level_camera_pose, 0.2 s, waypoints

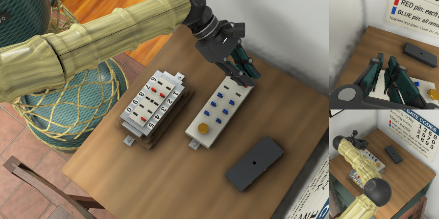R 112 772 375, 59 67 -45, -61 0 -79, 14. Camera 858, -11 93 36, 99 11 0
R528693344559567455439500421014

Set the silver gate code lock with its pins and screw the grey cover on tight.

R529697344559567455439501420014
